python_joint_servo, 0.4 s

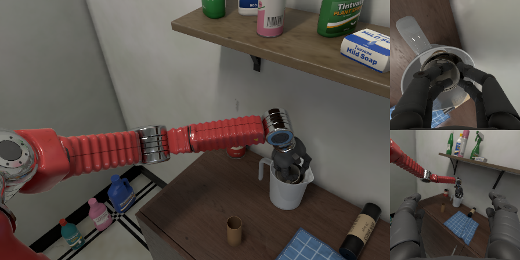R joints 12 17 11 134 98 -83 43, 373 -110 1304, 20 98 -7, 95 -18 26, 126, tips 18 -74 147, 18 74 147, -18 74 147, -18 -74 147. L joints 40 41 -25 68 -143 76 27, 629 510 990, 36 15 -92, 84 37 39, 5, tips 19 10 147, 18 -12 146, -18 -12 146, -18 10 146. Torso joints 621. Camera 359 -85 1721, -3 75 -66, 100 -4 -9
right.servo_j([0.208, 0.297, 0.196, 2.334, 1.707, -1.450, 0.751])
right.gripper.move(0.126)
right.move_thumb(0.018, -0.074, 0.147)
right.move_index(0.018, 0.074, 0.147)
right.move_middle(-0.018, 0.074, 0.147)
right.move_ring(-0.018, -0.074, 0.147)
left.servo_j([0.690, 0.721, -0.440, 1.181, -2.491, 1.319, 0.470])
left.gripper.move(0.005)
left.move_thumb(0.019, 0.010, 0.147)
left.move_index(0.018, -0.012, 0.146)
left.move_middle(-0.018, -0.012, 0.146)
left.move_ring(-0.018, 0.010, 0.146)
torso.move(0.621)

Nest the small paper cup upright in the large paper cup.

left.gripper.move(0.010)
left.move_thumb(0.019, 0.013, 0.147)
left.move_index(0.018, -0.014, 0.146)
left.move_middle(-0.018, -0.014, 0.146)
left.move_ring(-0.018, 0.013, 0.146)
